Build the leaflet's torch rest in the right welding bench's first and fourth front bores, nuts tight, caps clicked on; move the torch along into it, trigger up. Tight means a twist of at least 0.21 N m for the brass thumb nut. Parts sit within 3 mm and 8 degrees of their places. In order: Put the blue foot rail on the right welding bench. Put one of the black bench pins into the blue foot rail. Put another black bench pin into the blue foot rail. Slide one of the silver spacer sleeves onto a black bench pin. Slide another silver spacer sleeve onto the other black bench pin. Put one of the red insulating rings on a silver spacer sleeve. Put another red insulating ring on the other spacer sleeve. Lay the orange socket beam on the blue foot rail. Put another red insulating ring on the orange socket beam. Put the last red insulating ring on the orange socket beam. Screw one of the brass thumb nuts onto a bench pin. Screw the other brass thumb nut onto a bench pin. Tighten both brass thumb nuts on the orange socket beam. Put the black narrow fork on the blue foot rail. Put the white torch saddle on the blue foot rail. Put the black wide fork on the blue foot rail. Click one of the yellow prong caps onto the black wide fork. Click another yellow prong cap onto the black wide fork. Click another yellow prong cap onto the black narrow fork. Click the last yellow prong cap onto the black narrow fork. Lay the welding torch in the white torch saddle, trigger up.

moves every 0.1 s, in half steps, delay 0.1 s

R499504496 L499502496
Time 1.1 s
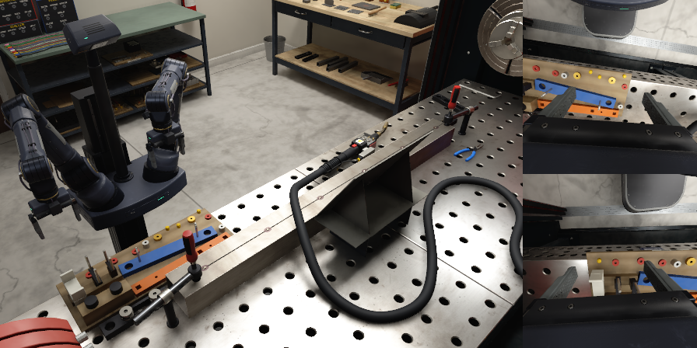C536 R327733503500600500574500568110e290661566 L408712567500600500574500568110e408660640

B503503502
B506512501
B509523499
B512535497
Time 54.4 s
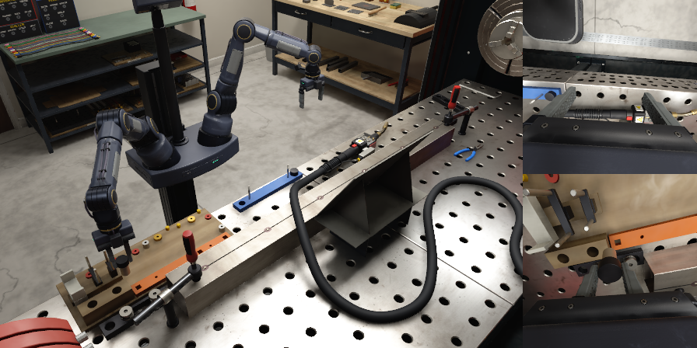C536 R384745476509598485584500554037e376669552 L551723693500600500578500563110e484640692

R572512581502466501500
R574510582503466499500
R571510583503466499500
R568510579500468500500
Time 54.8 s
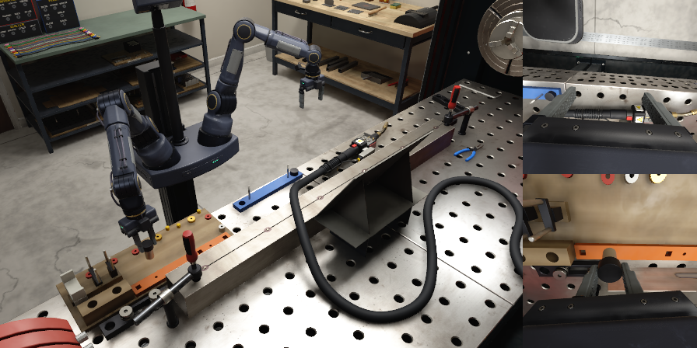C536 R400748495513598488568500573037e377658561 L551723693500600500578500563110e484640692

R570510580500468500500
R570510580502468501500
R570510580502468501500
R570510580500466500500
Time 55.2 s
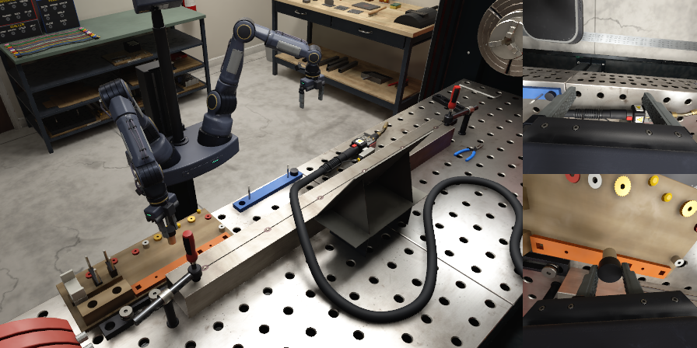C536 R414750514515598491549500587037e378653567 L551723693500600500578500563110e484640692

R570510580500466500500
R568510579502468501500
R571510578502468501500
R570510580501468498500
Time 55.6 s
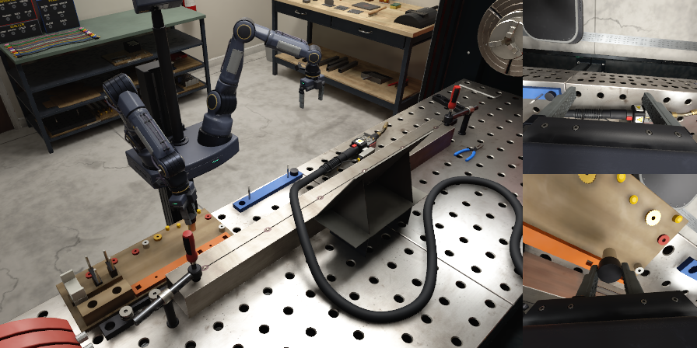C536 R429753533516599495525500597037e382651571 L551723693500600500578500563110e484640692

R568510579501468498500
R570508580502468501500
R574508582500466500500
R570510580500466500500
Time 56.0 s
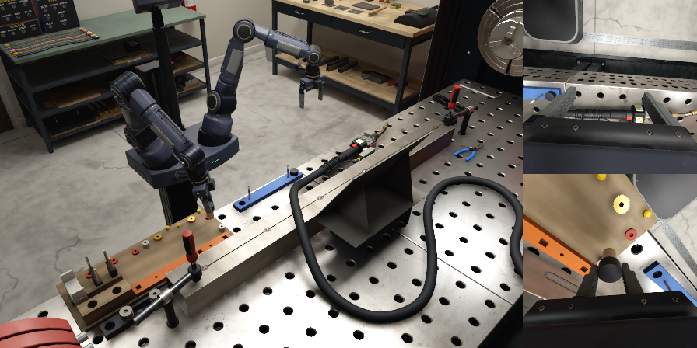C536 R444755551517599500501500600037e389650573 L551723693500600500578500563110e484640692

R571510583500466500500
R570510580500468500500
R568508576500470500500
R559508567500474500500
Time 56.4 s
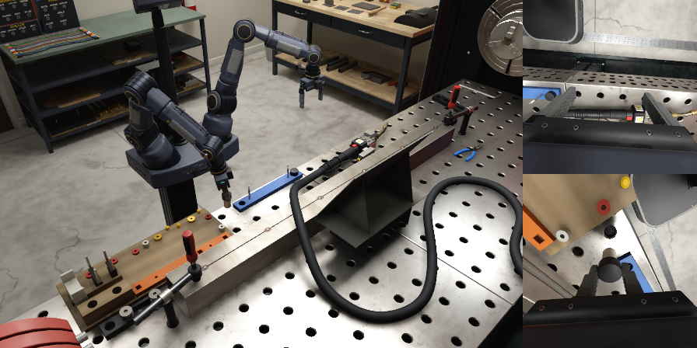C536 R459758570517599504475500597037e399652574 L551723693500600500578500563110e484640692

R547506551500480500500
R537504536503484499500
R521500516
R508498502500498500500
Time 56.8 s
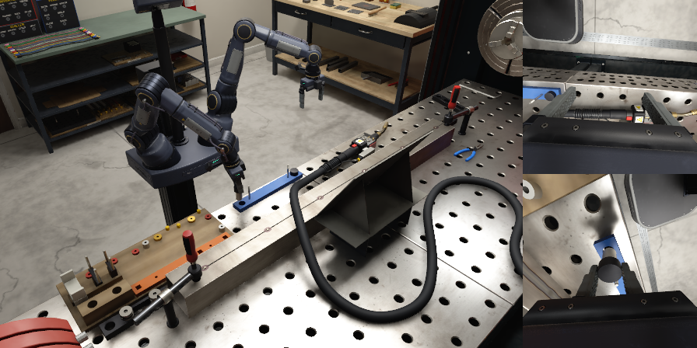C536 R469760582516598507460500592037e407654576 L551724693500600500578500563110e484640692

R504498497
hold
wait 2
R506498497
hold
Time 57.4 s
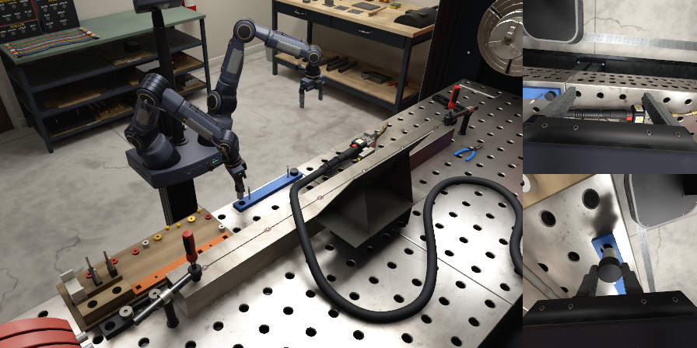C536 R470760583516598507459500591037e407655576 L551724693500600500578500563110e484640692

hold
hold
R508512493
R512526491
R509530491
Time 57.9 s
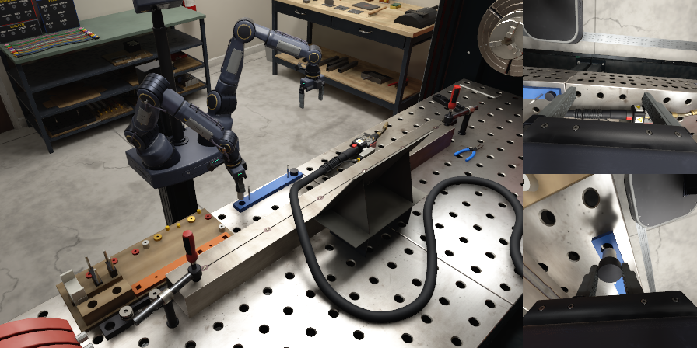C536 R470761583516598507459500591037e408655576 L551723693500600500578500563110e484640692

R506526494
R505522496
R505522496
R500518500
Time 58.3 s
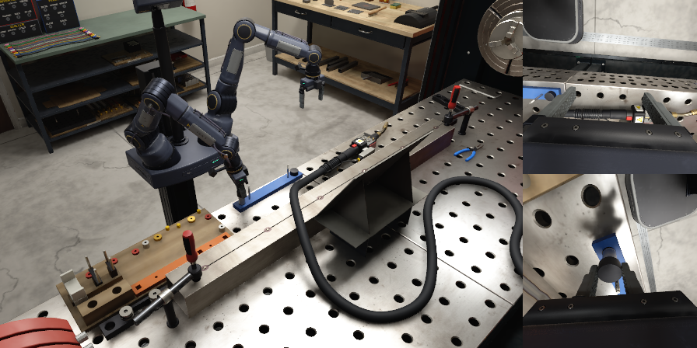C536 R471767582516598507459500591037e411658574 L551723693500600500578500563110e484640692

R497512501
R496512503
R499514502
R503520499
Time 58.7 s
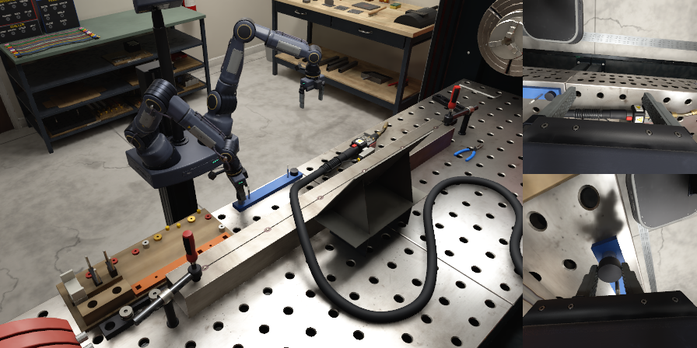C536 R470770583516598507459500591037e413659574 L551724693500600500578500563110e484640692

R504526497
R505530496
R505526496
R504514497
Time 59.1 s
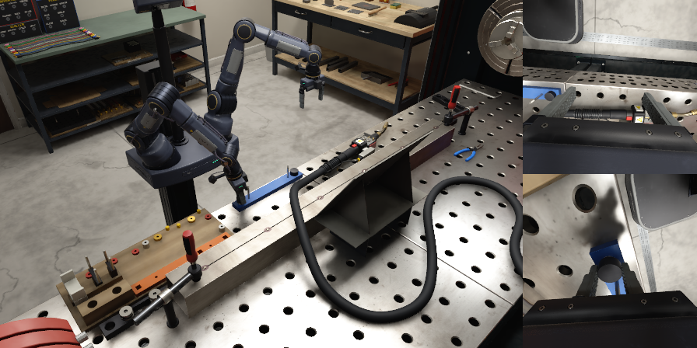C536 R470775583516598507459500591037e416662573 L551724693500600500578500563110e484640692

hold
hold
R505504496500500500510
hold
hold
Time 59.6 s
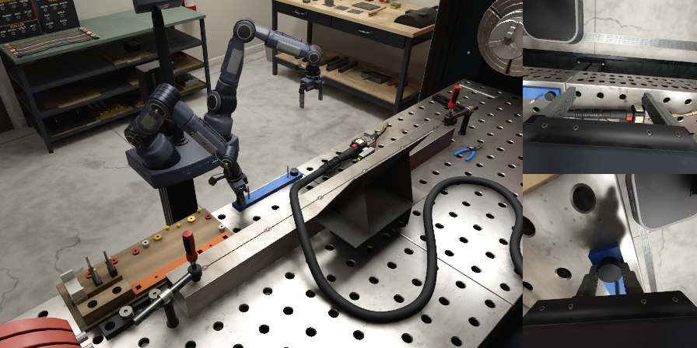C536 R470777583516598507459500591037e416663573 L551724693500600500578500563110e484640692

hold
hold
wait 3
R503488495
R499472493
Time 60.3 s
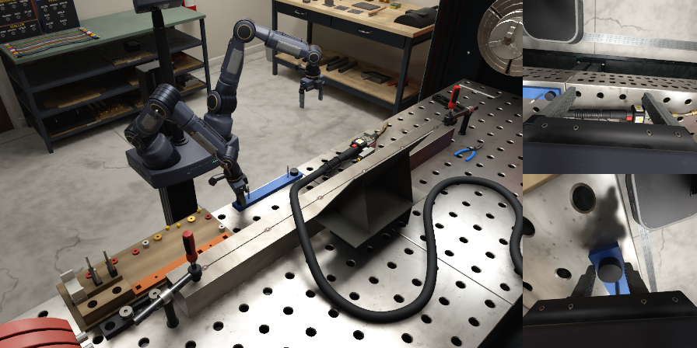C536 R470777583516598507459500591047e416663573 L551724693500600500578500563110e484640692

R479460479499500502500
R456458464500498504497
R435470448499498506500
R421488440497500505500
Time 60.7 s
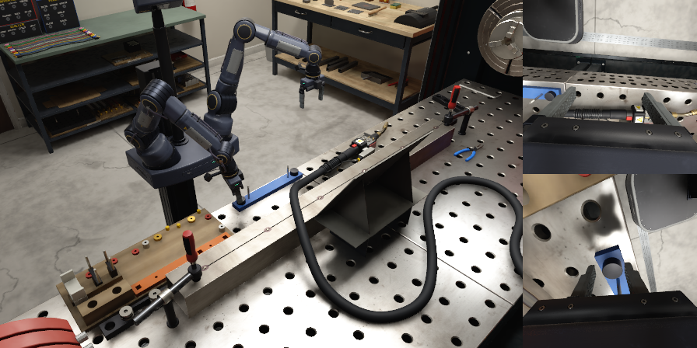C536 R465769579515599507459500591047e408658572 L551724693500600500578500563110e484640692

R417496436497500505500
R416496433497500505500
R414496432499500506500
R415496435499500506500
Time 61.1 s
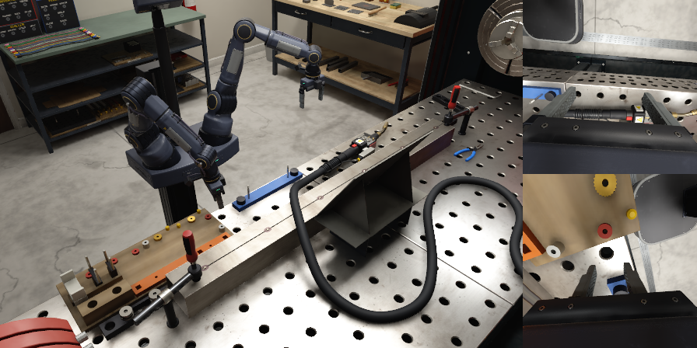C536 R446767567512599505459500591044e394654569 L551724693500600500578500563110e484640692

R413496434497500505500
R413496434497500505497
R415496435499500506500
R411496433499500506496
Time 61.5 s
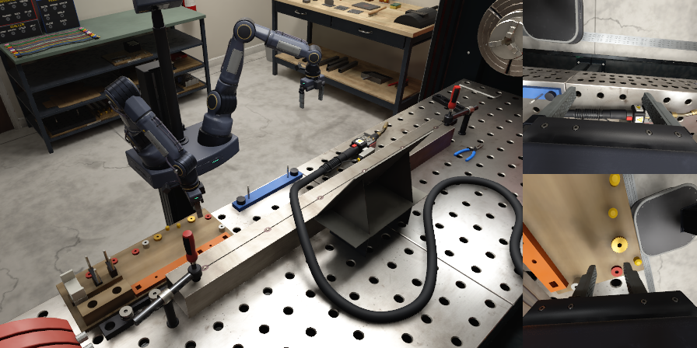C536 R427766554508600504459500591044e382653568 L551724693500600500578500563110e484640692

R411496433497500505500
R411496433497500505500
R414494432497500505500
R413496434499500506500
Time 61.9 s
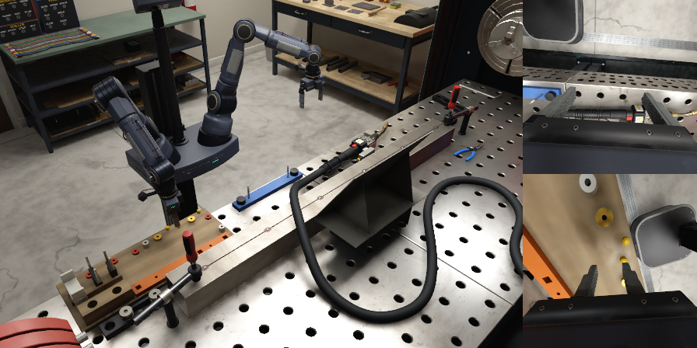C536 R408765541505600502459500591040e372652568 L551723693500600500578500563110e484640692

R417496438497500505500
R423496441497500505497
R441498454
R463500468498500504500
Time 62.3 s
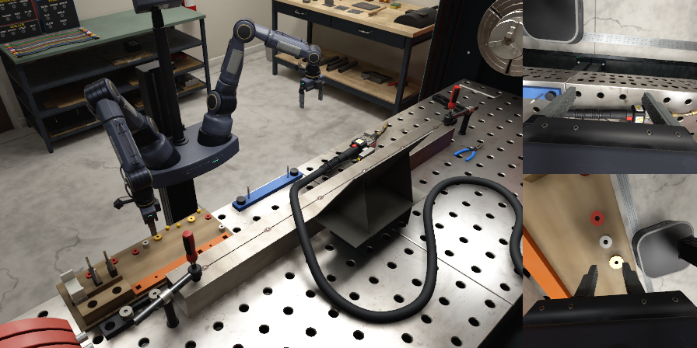C536 R390763528501600501459500591040e365653568 L551723693500600500578500563110e484640692

R483502481
hold
hold
hold
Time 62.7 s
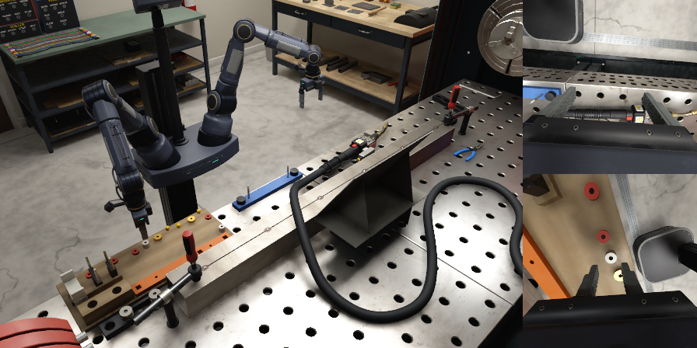C536 R384763524500600500459500591037e364654567 L551723693500600500578500563110e484640692

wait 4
R498502495
R497502494
hold
hold
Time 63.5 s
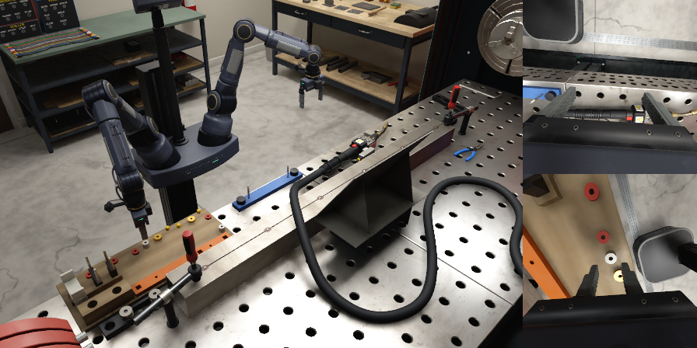C536 R384763524500600500459500591037e364654567 L551723693500600500578500563110e484640692

R501502494
R501504494
R500512496
R500522496
R499538497502502501500
